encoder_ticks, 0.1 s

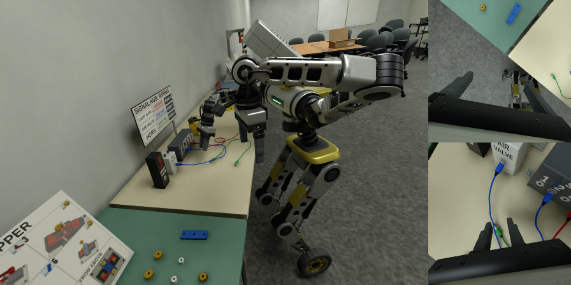R joints 81 35 -79 108 69 -85 51, 477 -85 95, 33 12 -94, 35 -94 0, 32. L joints -12 125 29 96 126 -98 22, 374 369 307, 0 0 -100, 0 -100 0, 110. Torso joints 356. Base. Camera 535 848 599, -11 -88 -46, -97 20 -14
2969,2444,1150,3280,2830,1079,2629,32,1910,3474,2380,3141,3484,930,2297,110,356,0,0,2048

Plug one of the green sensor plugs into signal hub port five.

2939,2522,1150,3377,2858,1127,2491,32,1910,3475,2381,3139,3484,928,2295,110,354,0,0,2048
